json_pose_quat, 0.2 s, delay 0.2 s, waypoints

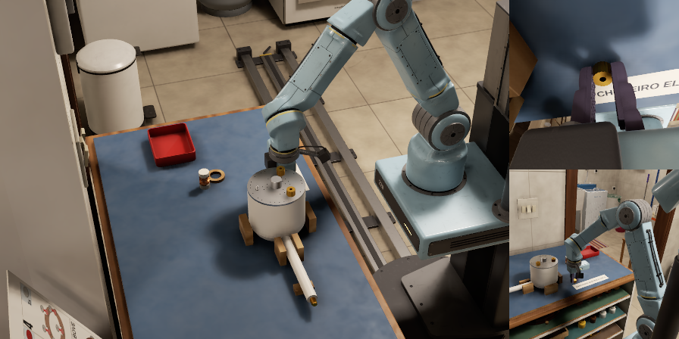R 492 91 907, 0 0 -100, -2 -100 0, 16. Camera 911 1550 2172, -18 -76 -62, -97 26 -3
{"arm": {"position": [0.492, 0.091, 0.907], "rotation": [0.001, -1.000, 0.008, -0.002], "gripper": 0.016}}

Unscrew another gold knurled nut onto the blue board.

{"arm": {"position": [0.492, 0.091, 0.906], "rotation": [0.001, -1.000, 0.006, -0.002], "gripper": 0.026}}
